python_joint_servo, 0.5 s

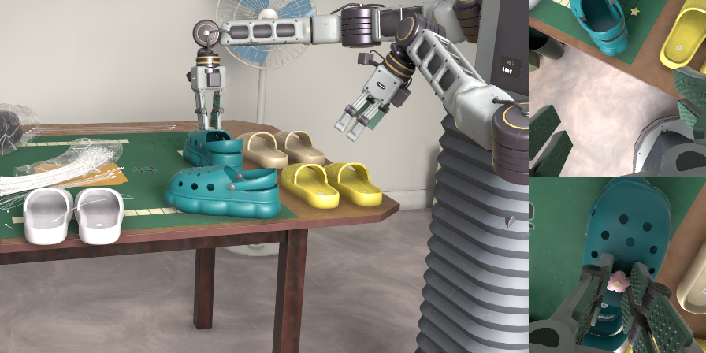R joints 57 69 -56 52 -89 89 66, 541 -696 116, -1 20 -98, -100 -6 0, 21. L joints 64 18 -75 123 -132 89 50, 408 -136 227, 35 -37 -86, -71 -70 1, 112. Torso joints 283. Camera 1184 1324 585, -36 -89 -28, -93 36 6
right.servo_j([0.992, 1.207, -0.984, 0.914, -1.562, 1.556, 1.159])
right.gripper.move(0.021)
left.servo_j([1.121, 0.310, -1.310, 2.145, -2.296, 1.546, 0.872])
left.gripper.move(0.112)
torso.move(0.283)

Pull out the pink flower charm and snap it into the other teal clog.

right.servo_j([0.984, 1.205, -0.982, 0.908, -1.555, 1.545, 1.153])
right.gripper.move(0.038)
